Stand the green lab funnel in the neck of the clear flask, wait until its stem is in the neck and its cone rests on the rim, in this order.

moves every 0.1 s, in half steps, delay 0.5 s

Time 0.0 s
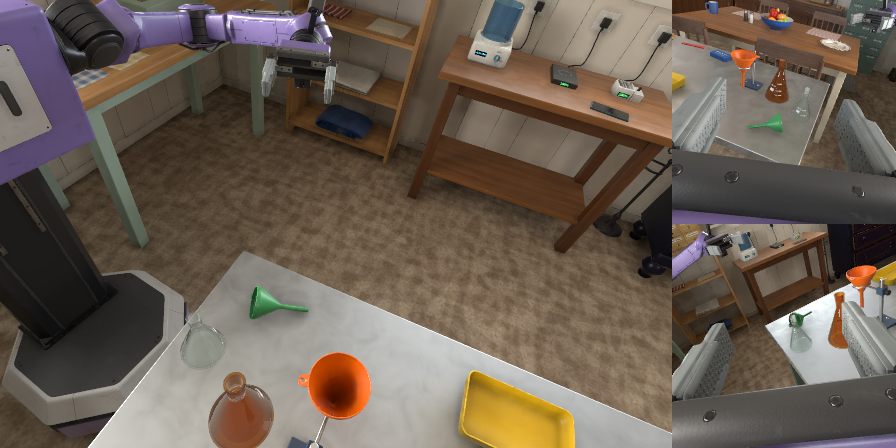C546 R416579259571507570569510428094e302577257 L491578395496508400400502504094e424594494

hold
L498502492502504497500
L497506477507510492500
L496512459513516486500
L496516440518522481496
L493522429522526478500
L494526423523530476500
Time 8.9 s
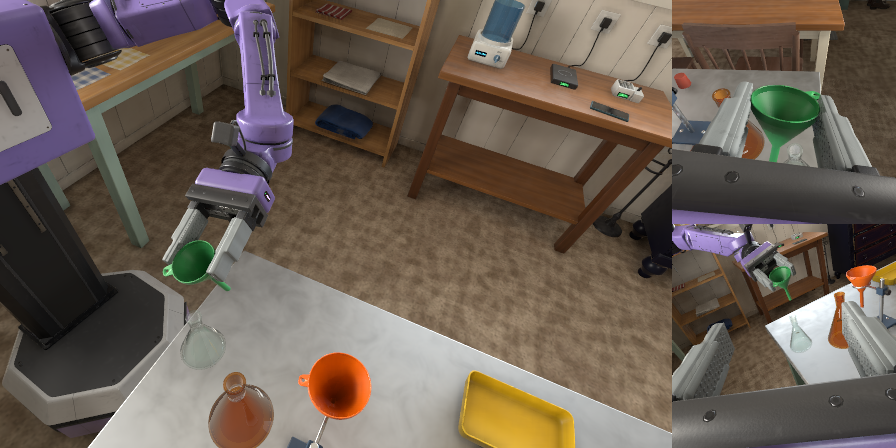C546 R416579259571507570569510429094e302577257 L467595313476525406406520529053e459560443

L498500496484482516500
L501500498488486512500
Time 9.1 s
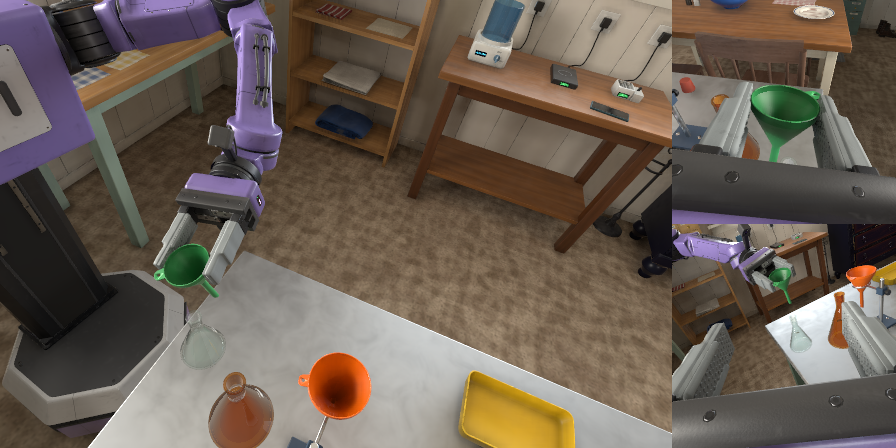C546 R416579259571507570569510428094e302577257 L466595312483516403403514519053e460568446

L501500498491492507500
hold
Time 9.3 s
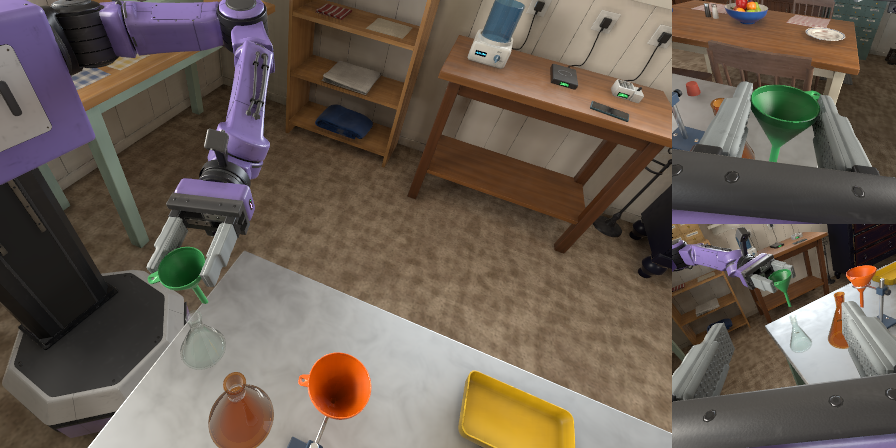C546 R416579259571507570569510428094e302577257 L465595311489510401401510512053e461573447

L500500500
hold
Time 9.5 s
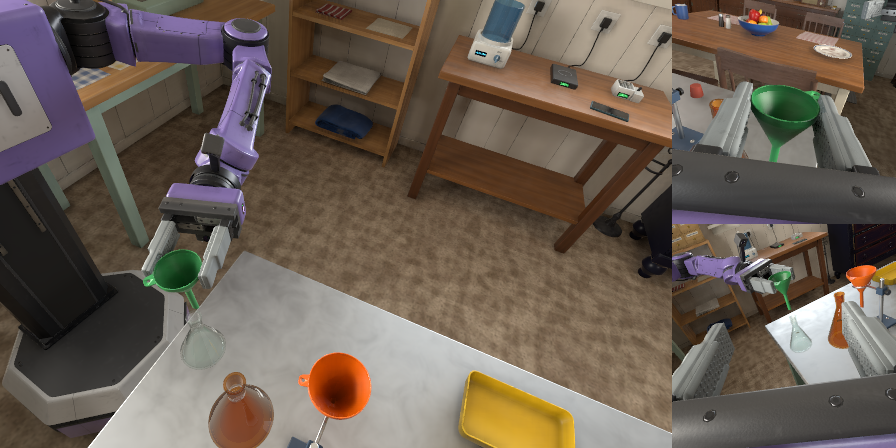C546 R416579259571507570569510428094e302577257 L464595310495504400400504505053e461584448

hold
L500504500
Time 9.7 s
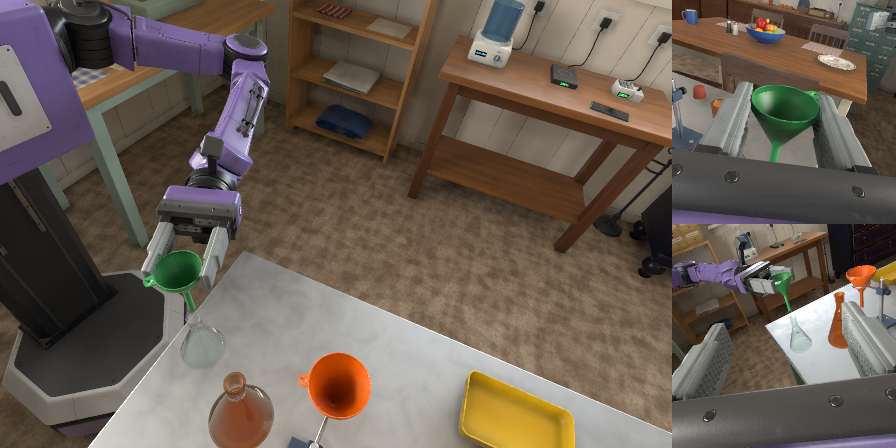C546 R416579259571507570569510428094e302577257 L465595310500500400400501500053e459594449

L500508500
L500514500
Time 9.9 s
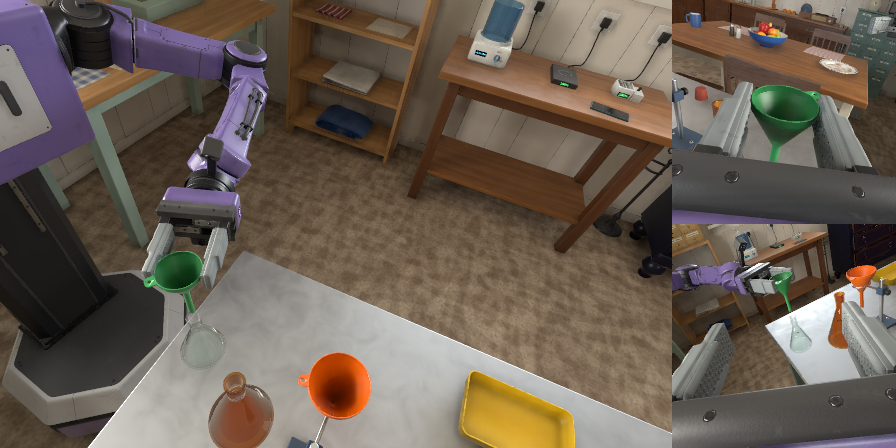C546 R416579259571507570569510428094e302577257 L465595310500499400400500500053e459596449

L500518500
L500524500
L500528500
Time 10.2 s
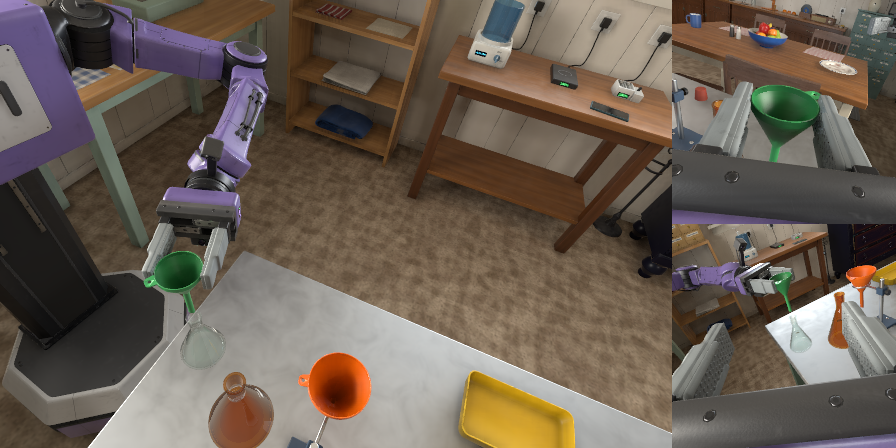C546 R416579259571507570569510428094e302577257 L465595310500499400400500500053e459596449

L500536500
L500546500
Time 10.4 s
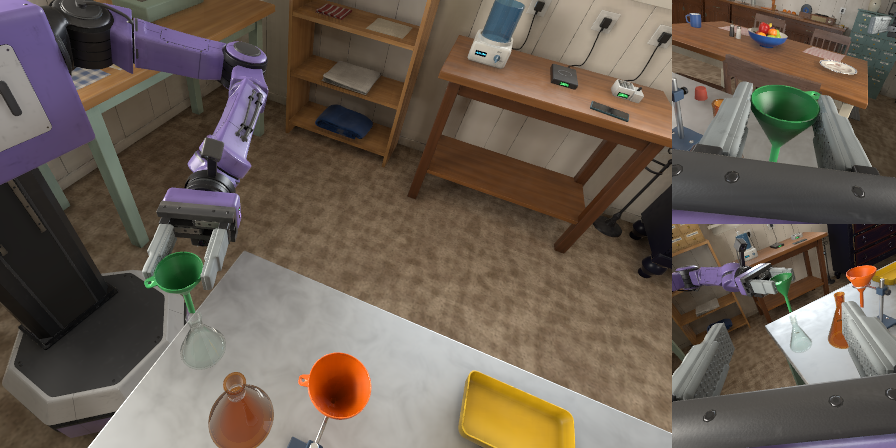C546 R416579259571507570569510428094e302577257 L465595310500499400400500500053e459596449

L499552502502498501500
L499550502
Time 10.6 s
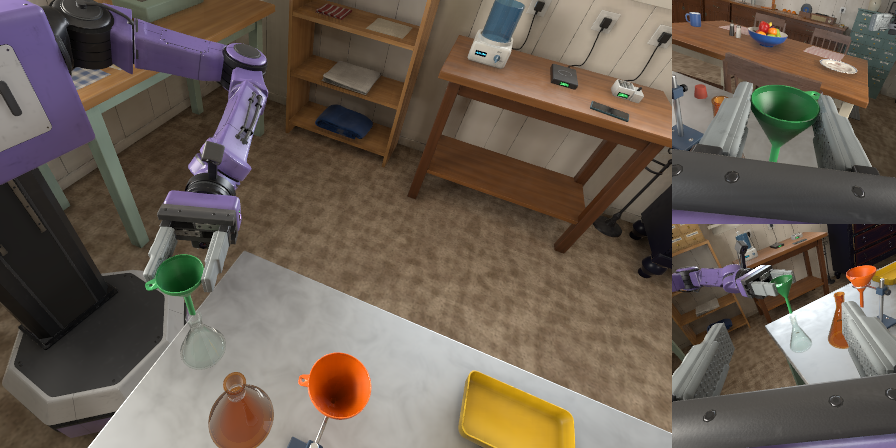C546 R416579259571507570569510428094e302577257 L465597310500499400400500500053e459597449

L500542500
L500532500500500500500
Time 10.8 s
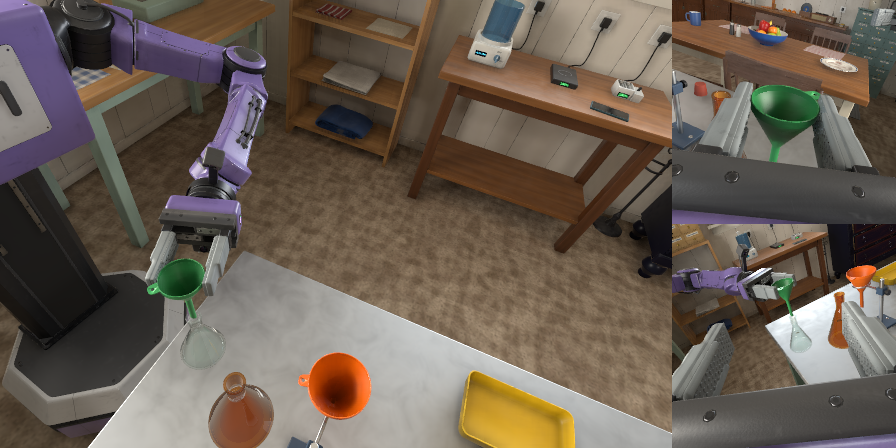C546 R416579259571507570569510428094e302577257 L465599310500499400400500500053e458599449

L500520500
L500512500
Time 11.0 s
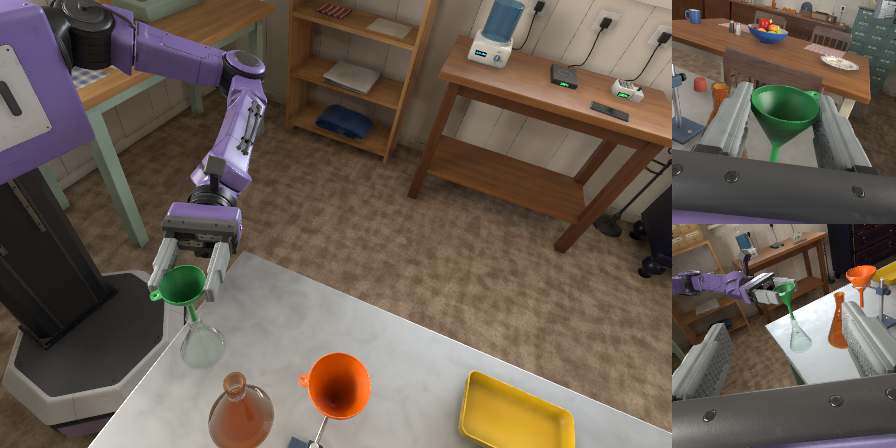C546 R416579259571507570569510428094e302577257 L465604310500499400400500500053e457603448

hold
hold
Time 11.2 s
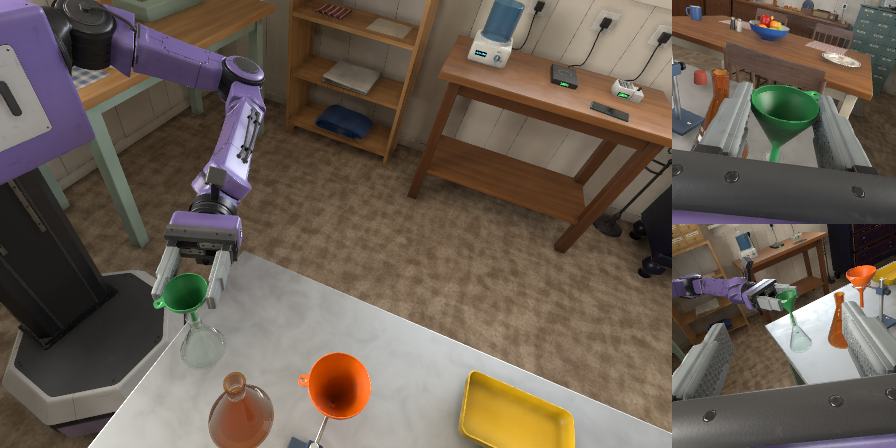C546 R416579259571507570569510428094e302577257 L464609310501500400400500499053e456606448

L499502502500500500530
L501500503
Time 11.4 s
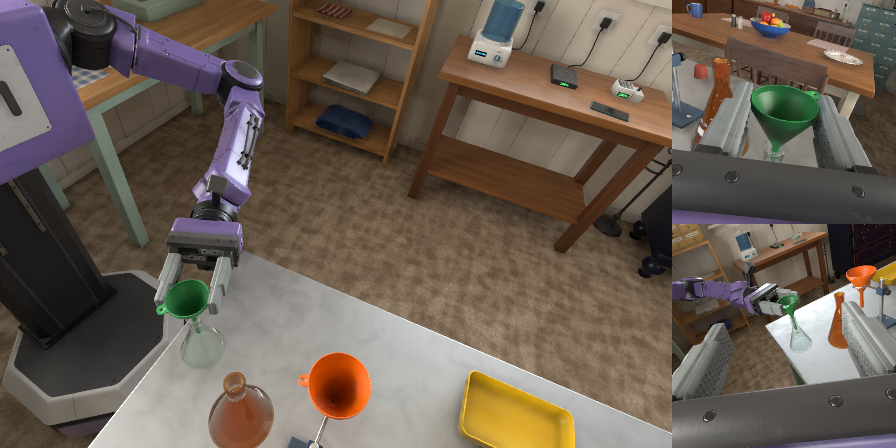C546 R416579259571507570569510428094e302577257 L465611310501500400400500499053e456607448

L501496514
L501494531
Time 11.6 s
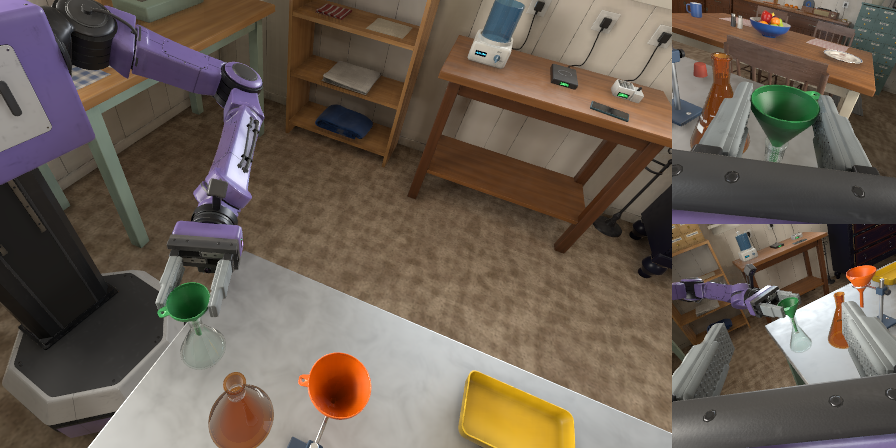C546 R416579259571507570569510428094e302577257 L465612310500500400400500500053e455608448

L498492555
L498488571
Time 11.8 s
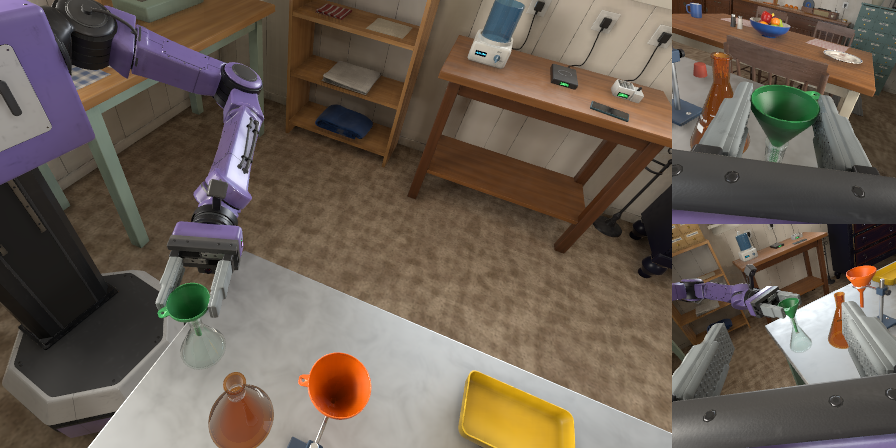C546 R416579259571507570569510428094e302577257 L465612310500499400400500499058e455608448

L498480582
L499472585
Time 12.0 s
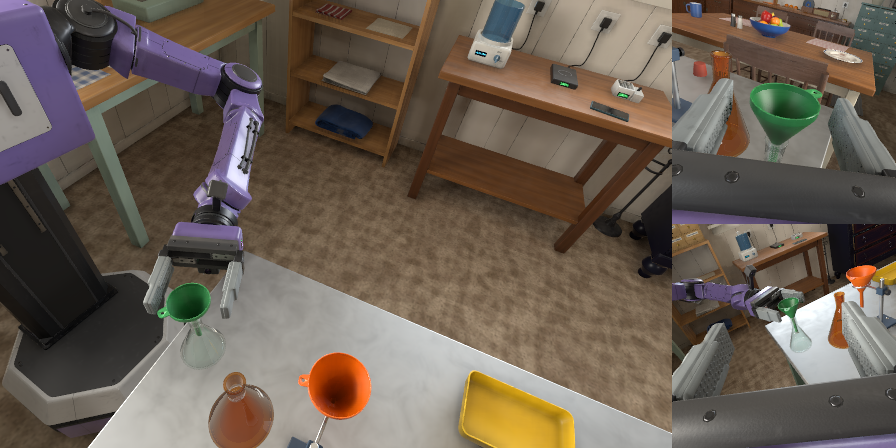C546 R416580259571507570569510428094e302577257 L465612310500500400400500500083e455608448

L499466581
L500462572
